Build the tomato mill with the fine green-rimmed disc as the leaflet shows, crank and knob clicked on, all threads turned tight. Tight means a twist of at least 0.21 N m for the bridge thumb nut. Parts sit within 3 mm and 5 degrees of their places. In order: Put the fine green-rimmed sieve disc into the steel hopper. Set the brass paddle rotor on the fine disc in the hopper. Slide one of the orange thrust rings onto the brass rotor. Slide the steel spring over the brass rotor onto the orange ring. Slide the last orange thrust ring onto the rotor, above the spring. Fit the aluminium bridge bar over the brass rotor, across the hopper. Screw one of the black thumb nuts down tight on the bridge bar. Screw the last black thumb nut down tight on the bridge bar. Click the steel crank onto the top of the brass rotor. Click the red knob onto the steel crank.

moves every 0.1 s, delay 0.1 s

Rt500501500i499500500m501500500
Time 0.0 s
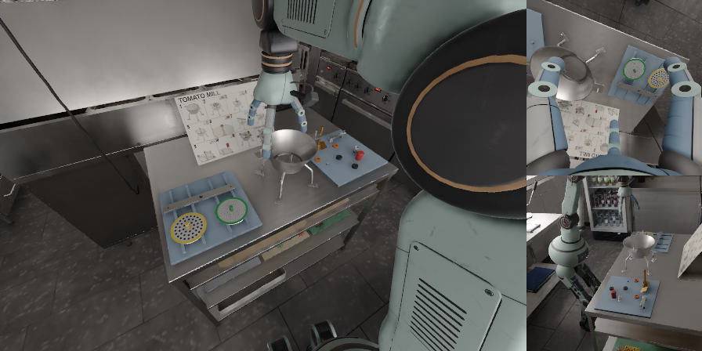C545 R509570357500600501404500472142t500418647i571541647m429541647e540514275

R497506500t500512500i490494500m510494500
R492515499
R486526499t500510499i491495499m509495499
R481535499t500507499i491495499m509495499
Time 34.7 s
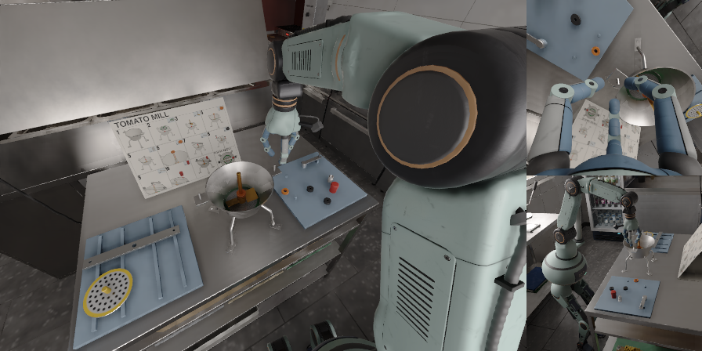C545 R520596367499600500415499448034t500475647i522513647m478513647e541518285

R544522521501518499500
R543522521500518499500
R543524521500519500500
R542525521501518500500
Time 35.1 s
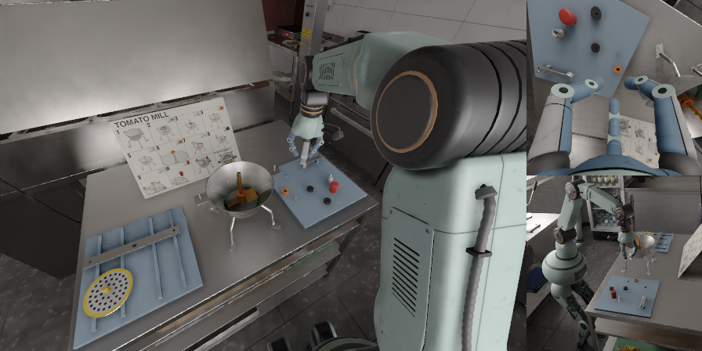C545 R542607377499600500403499477034t500475647i522513647m478513647e546523293

R541527520501518499500
R539528519500518499500
R539530519500519499500
R538532519501519499500
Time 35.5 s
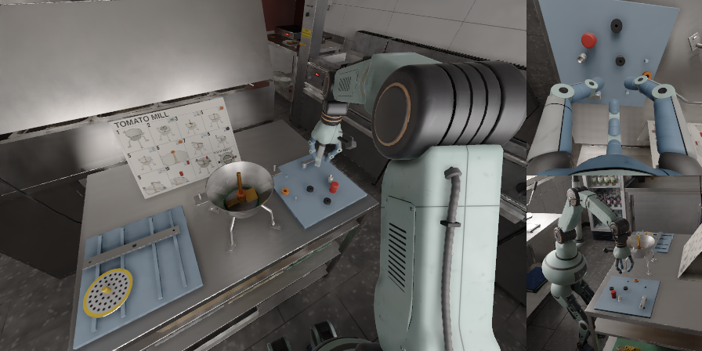C545 R558618384500600499400500501034t500475647i522513647m478513647e552530303

R534534516501518500500
R528535513500516500500
R519529509500512499500
R509521505501508499500
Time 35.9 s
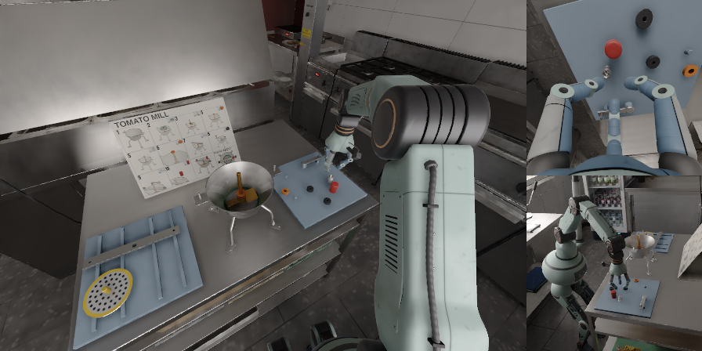C545 R572633391500600499404500527034t500475647i522513647m478513647e558539312

R503511501
R500503500500501500500
hold
hold
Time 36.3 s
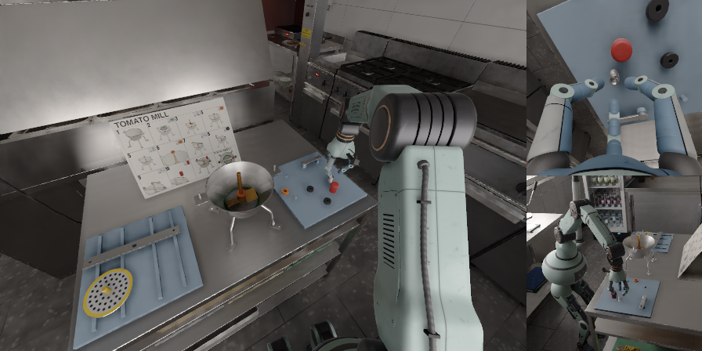C545 R574637392500600500405500532034t500475647i522513647m478513647e559541313

R500507500t500501500i499499500m501499500
R499515499t500504499i494497498m506497498
R499520499t500501500i499499500m501499500
R500521500t500504499i495497498m504497498
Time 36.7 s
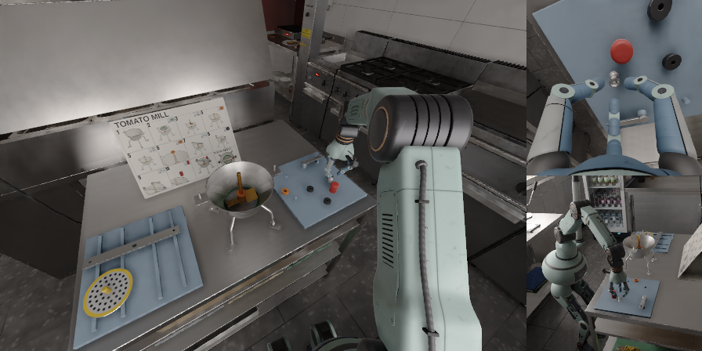C545 R573641392500600500405500532029t500477646i519511646m481511646e559542314

R500517500t500499500i501500500m499500500
R500512500t500500501m499501501
R500507499t500499501i502501501
hold
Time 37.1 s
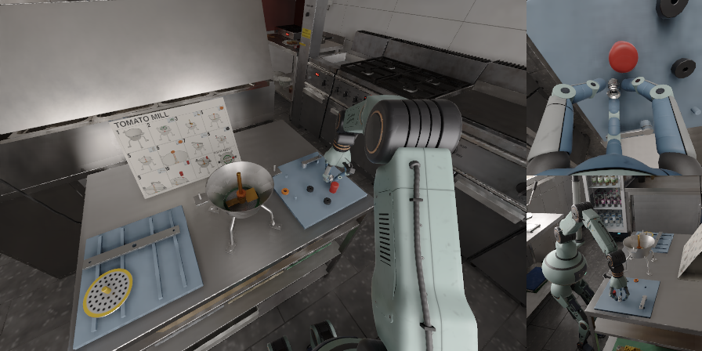C545 R573648391500600500405500532028t500477647i519511646m481511646e559545316

hold
hold
Rt500506500i496498500m505497500
hold
Rt500506500i496498500m505497500
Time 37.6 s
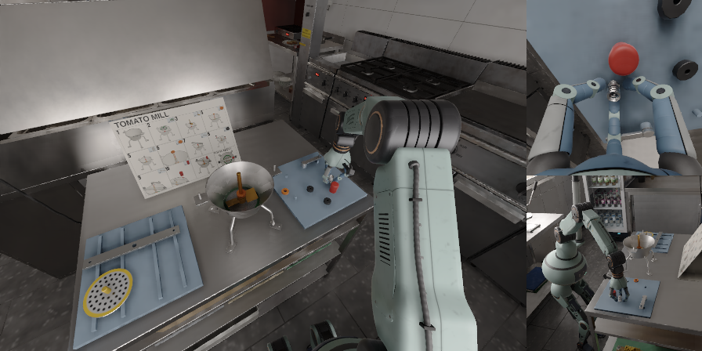C545 R573648391500600500405500532025t500480647i518510647m482510647e559545316

Rt500506499i496498500m505497499
Rt500506499i496498500m505497499
Rt500501500i496498500m501499500
Rt500503499i496498498m504497498
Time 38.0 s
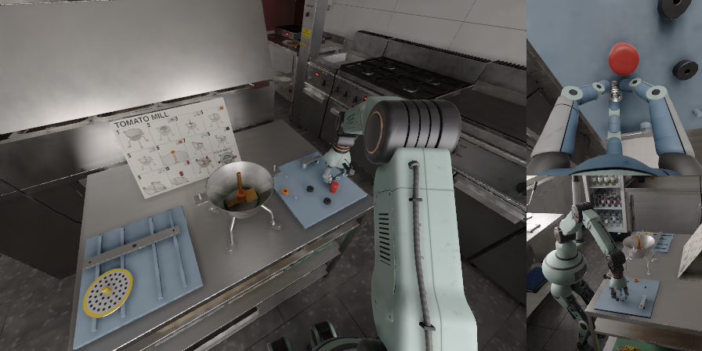C545 R573648391500600500405500532016t500485647i515509647m486508647e559545316

Rt500506496i492495495m509495495
Rt500508496i491495495m511494494
Rt500506497i494496497m509496496
Ri494496497m508496496
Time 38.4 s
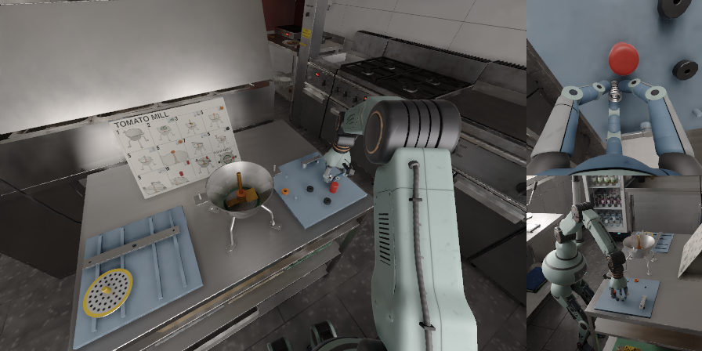C545 R573648391500600500405500532014t500486646i514508646m487508647e559545316

hold
hold
R500494500
R500486500
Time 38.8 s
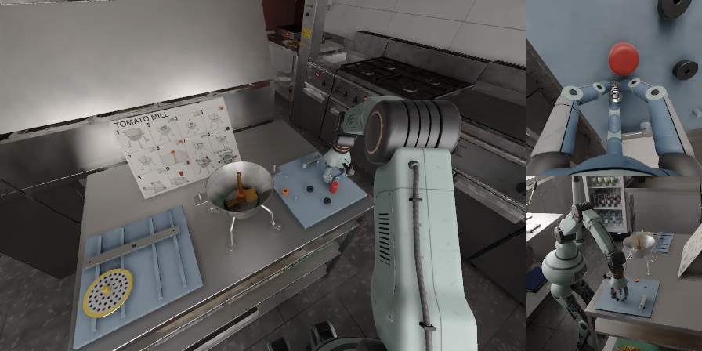C545 R573648391500600500405500532014t500486646i514508646m487508647e559544316

R498477499500497500500
R494469497500495500500
R485460493500493500500
R477455489500490500500
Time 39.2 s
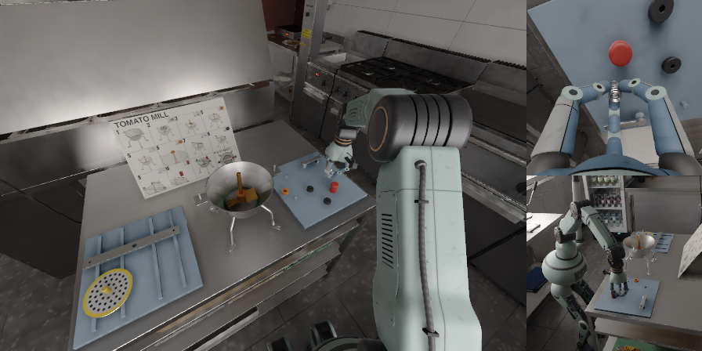C545 R571636390500600500404500527014t500486646i514508646m487508647e557538310

R470456485500489500500
R466460483500490500500t500507497i492495495m509494495
R463463482499490500500i491495495m510494495
R461466481499490500500t500508496i490494494m511493494
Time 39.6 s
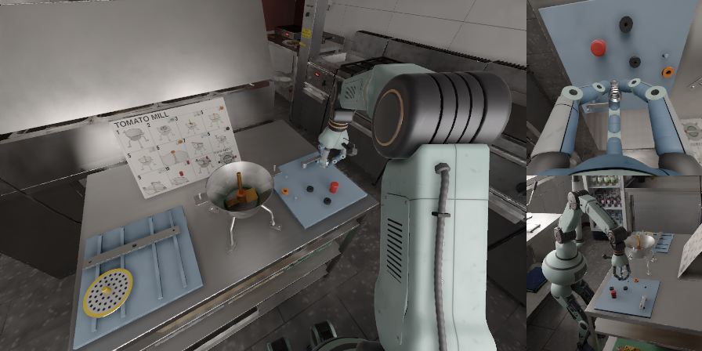C545 R556616383500600501400500510014t500486646i514508646m487508646e550527300

R459468480500490500500i490494495
R458470479500489501500
R457472479499489501500m511494494
R457474479499490500500
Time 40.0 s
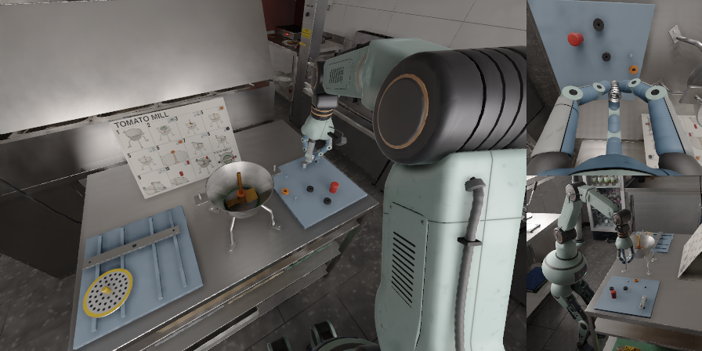C545 R539604376500600501400500495014t500486646i514508646m487507646e544520289

R455475479499490500500
R454476478499490501500t500507497i492495496m509495495
R454478478500490501500t500508497i491495496m510494495
R455480478500490500500t500507497i492495496m509495495
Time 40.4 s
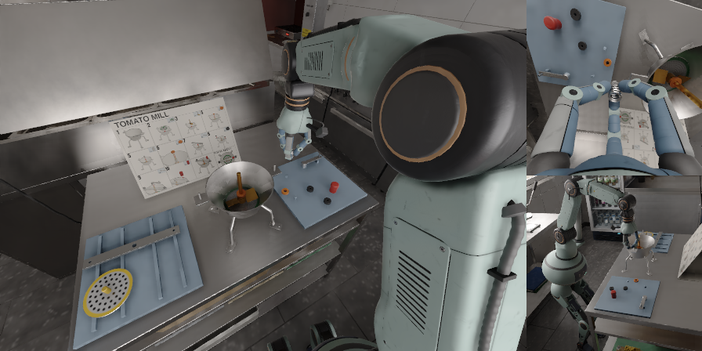C545 R519593366500600500402500480014t500486646i514508646m487508646e540517282

R454481477499490500500t500506497i493496496m508495496
R453483478499490501500t500507497i492495496m509495496
R453486478500490501500t500508496i490494495m510494495
R457491479500491501500m511493494
